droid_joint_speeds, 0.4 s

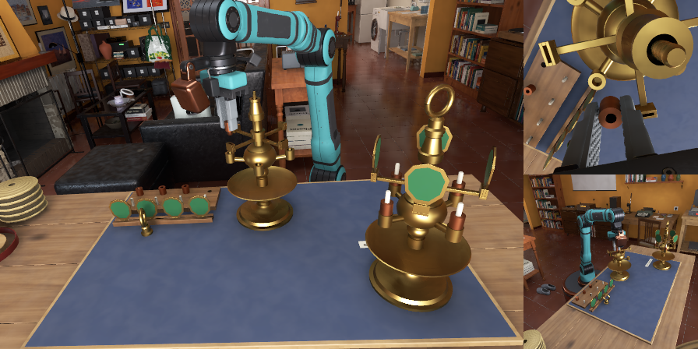R joints 14 9 71 0 100 15, 711 -158 1132, -1 0 -100, 48 88 -1, 20. Base. Camera 1421 156 1405, -83 -28 -47, -28 96 -8

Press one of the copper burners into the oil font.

[-0.19, 0.02, 0.16, -0.02, -0.20, 0.03, 1.00, 0.000, 0.000, 0.000]
